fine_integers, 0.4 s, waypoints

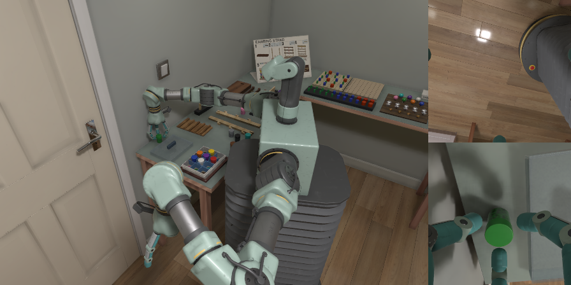R 636 -380 44, 0 0 -100, -47 88 0, 42, tips 0 -29 146, 25 14 146, -25 14 146. L 306 403 265, 0 0 -100, 35 -94 0, 142, tips 0 82 147, 71 -41 147, -71 -41 147. Base. Camera 107 863 966, 15 -79 -60, -99 -17 -2
63609,-37988,4442,-7538,30496,38,4177,0,-2896,14649,2506,1422,14607,-2522,1408,14630,30648,40267,26546,30892,5501,-47,14210,0,8199,14658,7109,-4105,14653,-7108,-4107,14653,0,0,0

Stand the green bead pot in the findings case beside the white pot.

63606,-37984,4427,-7542,30495,40,2710,0,-2013,14558,1756,1022,14607,-1775,1038,14632,30660,40254,26550,30901,5504,-56,14210,0,8202,14656,7110,-4105,14653,-7108,-4107,14653,5,0,2
